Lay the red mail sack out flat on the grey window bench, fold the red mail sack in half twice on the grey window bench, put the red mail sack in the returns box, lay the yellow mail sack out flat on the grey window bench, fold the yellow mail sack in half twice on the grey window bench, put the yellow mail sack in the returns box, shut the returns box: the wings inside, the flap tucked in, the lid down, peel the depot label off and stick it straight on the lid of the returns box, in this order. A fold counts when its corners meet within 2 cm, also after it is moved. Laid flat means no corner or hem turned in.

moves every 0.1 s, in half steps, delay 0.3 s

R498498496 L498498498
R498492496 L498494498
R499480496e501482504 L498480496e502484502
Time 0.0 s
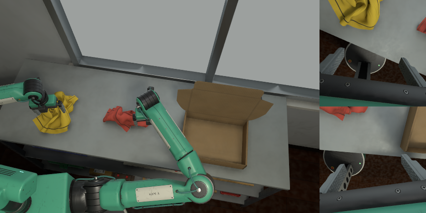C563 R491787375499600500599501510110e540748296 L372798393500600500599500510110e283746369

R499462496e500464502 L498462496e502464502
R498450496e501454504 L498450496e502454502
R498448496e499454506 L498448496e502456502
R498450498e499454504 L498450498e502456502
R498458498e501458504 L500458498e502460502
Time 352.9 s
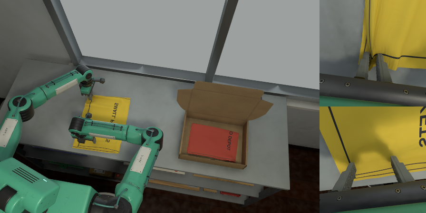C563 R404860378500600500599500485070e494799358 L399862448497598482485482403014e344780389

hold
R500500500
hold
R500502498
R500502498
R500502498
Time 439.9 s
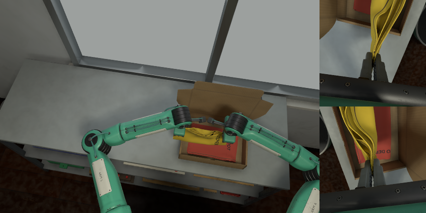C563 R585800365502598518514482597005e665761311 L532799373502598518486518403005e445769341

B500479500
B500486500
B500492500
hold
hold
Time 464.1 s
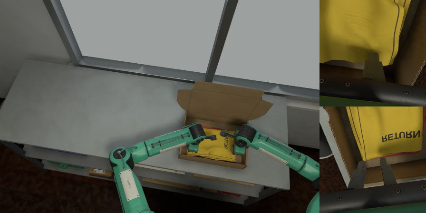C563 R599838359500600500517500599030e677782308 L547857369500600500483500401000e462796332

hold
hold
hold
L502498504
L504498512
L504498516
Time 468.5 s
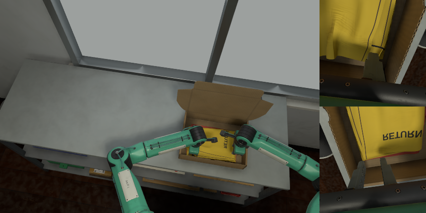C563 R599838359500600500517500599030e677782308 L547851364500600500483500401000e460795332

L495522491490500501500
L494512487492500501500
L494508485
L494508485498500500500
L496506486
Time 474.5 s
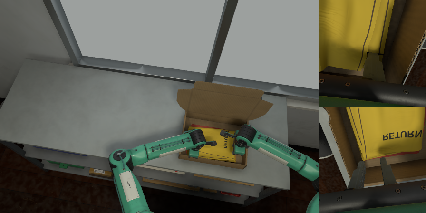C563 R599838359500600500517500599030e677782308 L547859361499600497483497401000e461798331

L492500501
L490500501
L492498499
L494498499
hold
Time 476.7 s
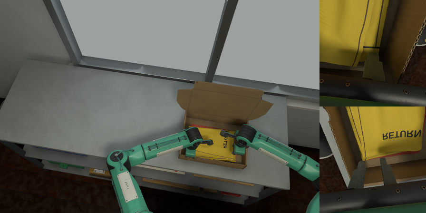C563 R599838359500600500517500599030e677782308 L543860360499599489484489402000e458798330

L499508496
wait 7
L499506496
hold
hold
L499508496
hold
hold
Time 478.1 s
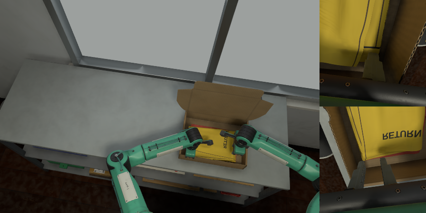C563 R599838359500600500517500599030e677782308 L543860360499599490484490402000e458798330

hold
hold
hold
L499506496
hold
L499508496
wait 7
L499506496
hold
hold
L500494498
L500488498
L501480504
L502474514504500499500
L506478529510502499500
L508486543512502498500
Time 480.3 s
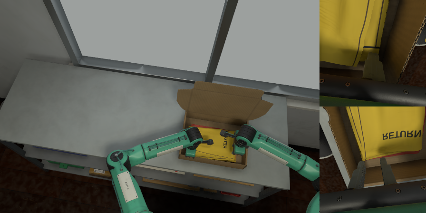C563 R599838359500600500517500599030e677782308 L543858360498599489484489402000e458797330

L506494546512500498500
L505502536510500499500
L503510522
L501516508
L500518500
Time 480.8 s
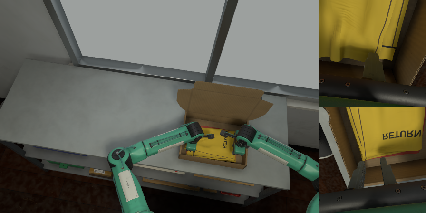C563 R599838359500600500517500599030e677782308 L545856371500600499483499401000e461795332

L500514498
L500508498
hold
hold
hold
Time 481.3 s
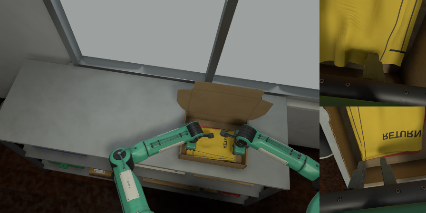C563 R599838359500600500516500599030e677782308 L545859372500600499483499401000e461797332

L501500494
L502498488
L502498484
L502498482
L502498482
L502498482
L502498484
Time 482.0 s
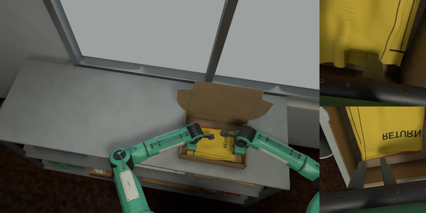C563 R599838359500600500517500599030e677782308 L545859370500600499483499401000e461797331

L500498488
L501498492
hold
hold
hold
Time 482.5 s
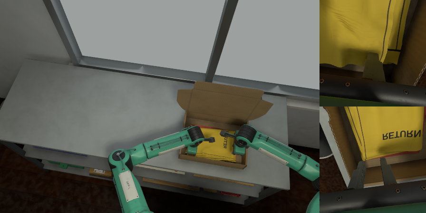C563 R599838359500600500517500599030e677782308 L546859366500600499483499401000e460798331

L498500500
L498502502
L497502508
L498500512
L496498515
L496500517
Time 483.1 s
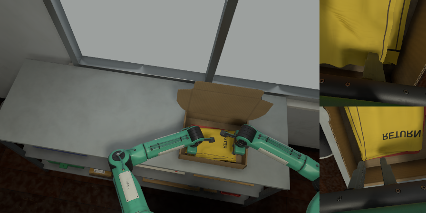C563 R599838359500600500517500599030e677782308 L545860367500600499483499401000e460798331

L498500514
L497498510
hold
L498500502
L500500500
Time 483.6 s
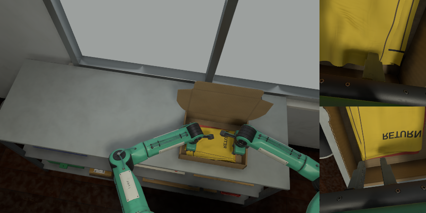C563 R599838359500600500517500599030e677782308 L545859371500600499483499401000e461797332

hold
hold
L500496498
L499494496
L501494490
L502496486
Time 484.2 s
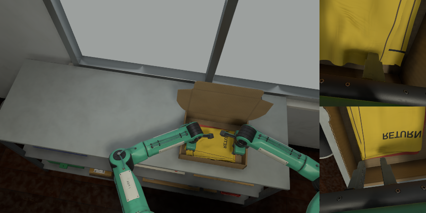C563 R599838359500600500517500599030e677782308 L545859372500600499483499401000e461797332

L502498484
L502500484
hold
L501498496
hold
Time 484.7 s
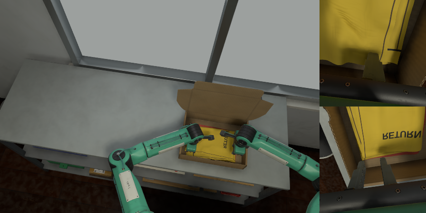C563 R599838359500600500517500599030e677782308 L545859369500600499483499401000e460798331

hold
hold
hold
hold
L499490496
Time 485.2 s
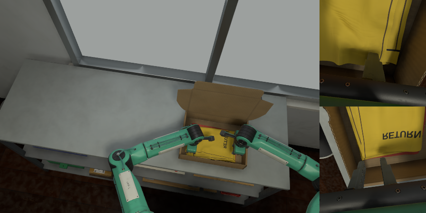C563 R599838359500600500517500599030e677782308 L545859368500600499483499401000e460798331

L503480494e501488506
L510474485
L517472474
L518476471
L517482474
L510490485
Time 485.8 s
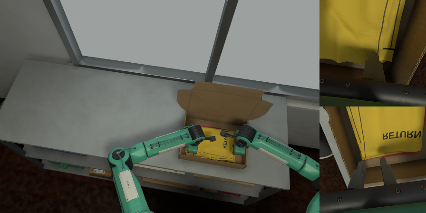C563 R599838359500600500517500599030e677782308 L547854365500600499483499401000e461796332

L503496494
hold
hold
L493510491496500501500
L488520485490500501500
L486526486488500502500
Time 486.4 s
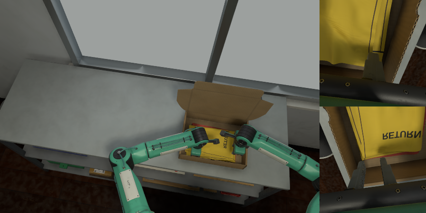C563 R599838359500600500517500599030e677782308 L549852362500600499483499401000e461796333

L489526489492500501500
L493522491496500501500
L499512494
L500506498
hold
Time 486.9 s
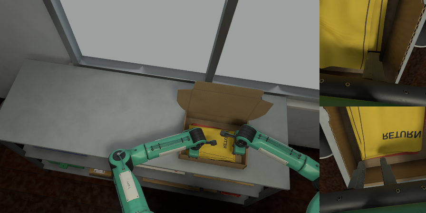C563 R599838359500600500517500599030e677782308 L547858359499600492483492402000e460798331

L500498498
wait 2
L497498504502500500500
L491498511506500499500
L490496515506500499500
L492496513506500499500
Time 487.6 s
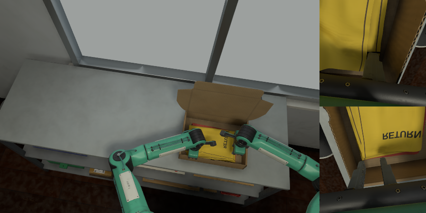C563 R599838359500600500517500599030e677782308 L547859359499600492483492402000e460799331

L495498507
L498498500
hold
hold
L500500498
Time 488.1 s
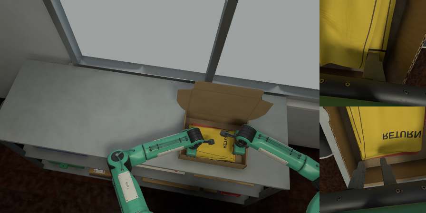C563 R599838359500600500517500599030e677782308 L545859363499600496483496401000e459798330

L500502498
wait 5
L499498504
L495498511
L494498513
L493498511
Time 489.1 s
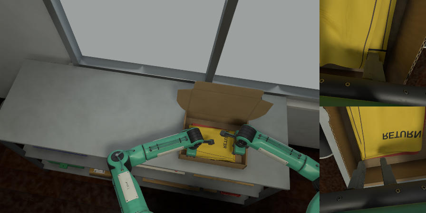C563 R599838359500600500517500599030e677782308 L544860363499600496483496402000e459798330

hold
L498498500
hold
hold
hold
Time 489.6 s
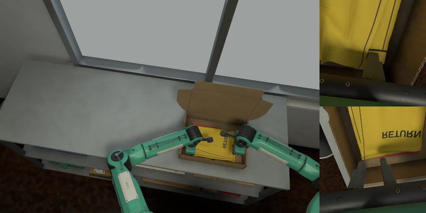C563 R599838359500600500517500599030e677782308 L543859366499600496483496402000e459798330

L501498506
L501498510
L501498508
hold
hold
hold
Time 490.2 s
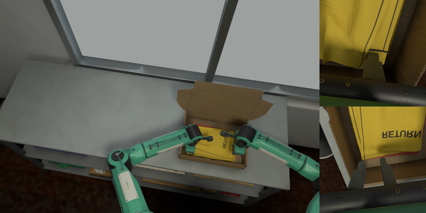C563 R599838359500600500517500599030e677782308 L543859367499600496483496402000e459798331

L502488498
L506478499502500500500
L516472512504500499500
L523474523504500499500
L526478527504500499500
L523484525506500499500
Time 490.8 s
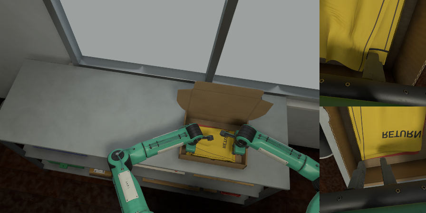C563 R599838359500600500517500599030e677782308 L544857368500600497483497401000e461796332

L512490515
hold
hold
hold
hold
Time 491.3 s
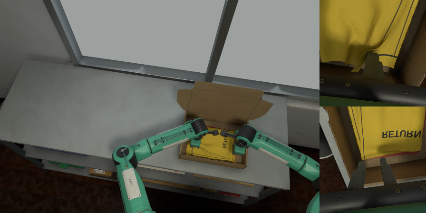C563 R599838359500600500516500599030e677782308 L550852374500600500483500401000e465795334

hold
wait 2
L500492498
L498484498500500500512
L496476499
L496470499500500500525e499482506
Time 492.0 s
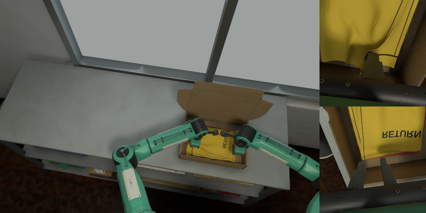C563 R599838359500600500517500599030e677782308 L549852374500600500483500401000e465795334

L496472501
L498480500
L498490498
hold
L500498498
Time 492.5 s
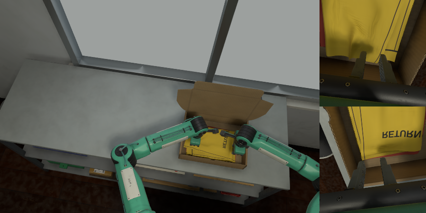C563 R599838359500600500517500599030e677782308 L549846374500600500483500401026e464791335

hold
hold
L496512499500500500496
L490528499500500500481
L486538502
L488540502500500500495
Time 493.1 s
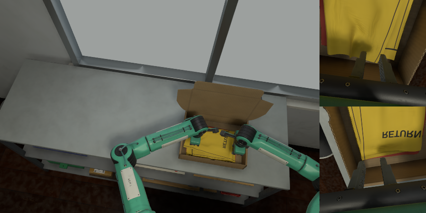C563 R599838359500600500517500599030e677782308 L548847375500600500483500401022e464791335

L492534501
L496526499
L500518498502500500500
L502512498
hold
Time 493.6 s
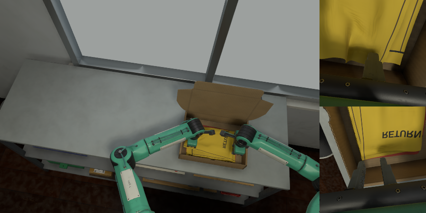C563 R599838359500600500517500599030e677782308 L546857375500600500483500401000e463796333

L500500498
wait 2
L501498494
L502498488
L504498483
L504498481
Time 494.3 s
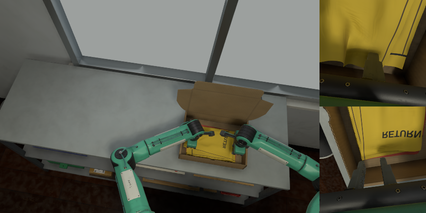C563 R599838359500600500517500599030e677782308 L546858375500600501483501401000e463796333

L504498483
L504498485
L503498490
hold
hold
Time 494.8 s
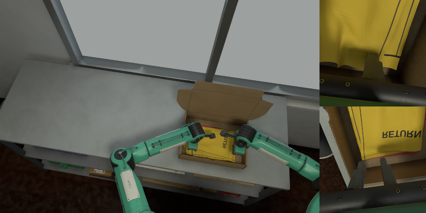C563 R599838359500600500517500599030e677782308 L547858371500600501483501401000e462797332

hold
L495498509
L490498517
L490500515
L495502509
L498502502
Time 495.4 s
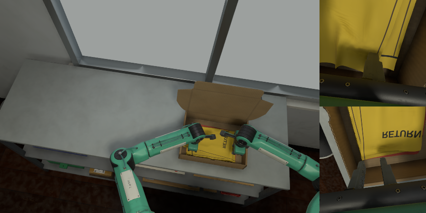C563 R599838359500600500517500599030e677782308 L546858372500600501483501401000e462797332

hold
L500498498
hold
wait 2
L501498492
L502498486
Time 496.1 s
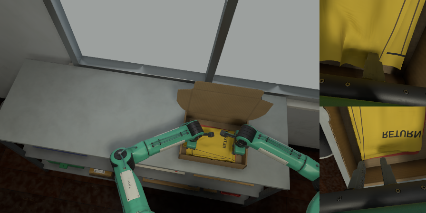C563 R599838359500600500517500599030e677782308 L545859374500600501483501401000e462797332

L504498481
L504498481
L504500481
L504500483
hold
hold
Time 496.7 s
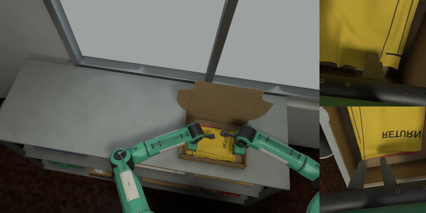C563 R599838359500600500517500599030e677782308 L546859371500600501483501401000e462798332

L500498498
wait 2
L501498492
L504498483
L505498479
L504498481e502496504
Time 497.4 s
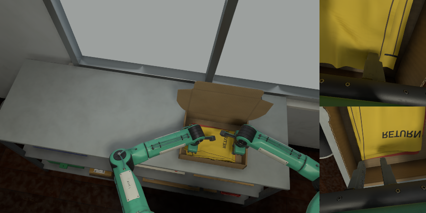C563 R599838359500600500517500599030e677782308 L547859369500600501483501401000e461798331

L504498481
L504498483
hold
L501498494
hold
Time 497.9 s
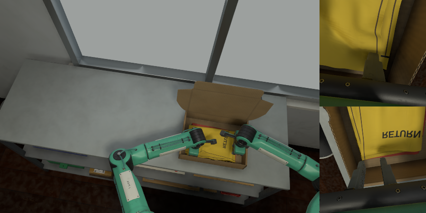C563 R599838359500600500517500599030e677782308 L548859364500600501483501401000e461798331

L500498498
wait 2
L496494502
L491492509
L484494518
L481498523
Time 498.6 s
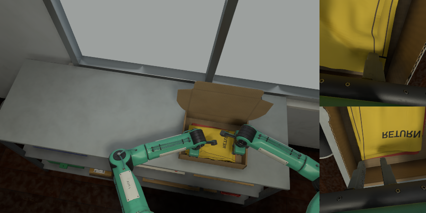C563 R599838359500600500517500599030e677782308 L548859364500600501483501401000e461798331

L486502516
L493504507
hold
L500500498
hold
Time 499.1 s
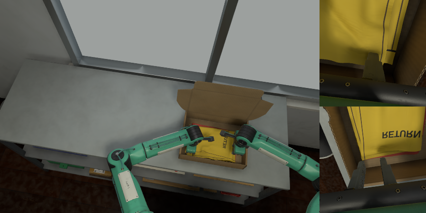C563 R599838359500600500517500599030e677782308 L544859368500600501483501401000e459797331

hold
L501500492
L504500487
L506500485
L506500485
L504500485
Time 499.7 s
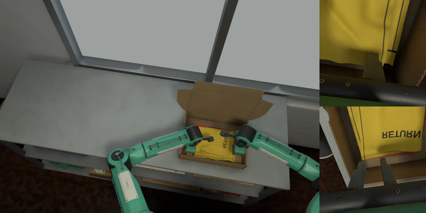C563 R599838359500600500517500599030e677782308 L544859367500600501483501401000e459797331

L504500485
hold
hold
hold
hold
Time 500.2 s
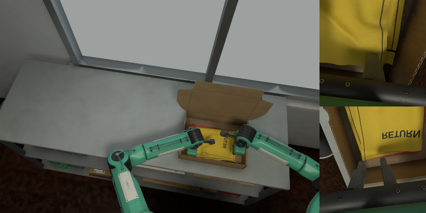C563 R599838359500600500517500599030e677782308 L546859364500600501483501401000e459798330

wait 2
L501500504
L499500510
L498498514
L498500514
L498500514
L498498512
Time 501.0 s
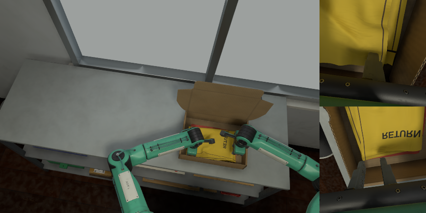C563 R599838359500600500517500599030e677782308 L545859366500600501483501401000e460798331

L499500508
L500500502
hold
hold
L500490498
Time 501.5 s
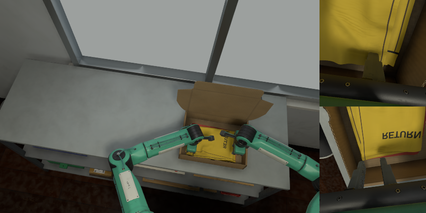C563 R599838359500600500517500599030e677782308 L545859369500600501483501401000e461797331

L501482496
L510474485
L519472473
L523476473
L519482475
L510490485
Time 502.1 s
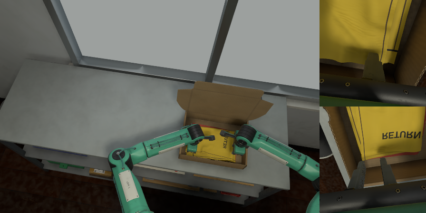C563 R599838359500600500517500599030e677782308 L547856368500600501483501401000e461796332

hold
hold
L494510487492500501500
L487520476484500502500
L487524477486500502500
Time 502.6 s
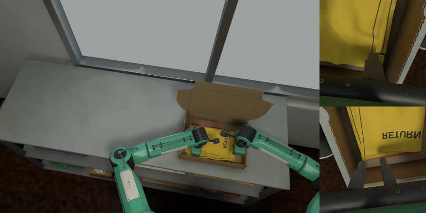C563 R599838359500600500517500599030e677782308 L550853364500600501483501401000e462796333

L492524485492500501500
L497518490
L499512494
L500506498
hold
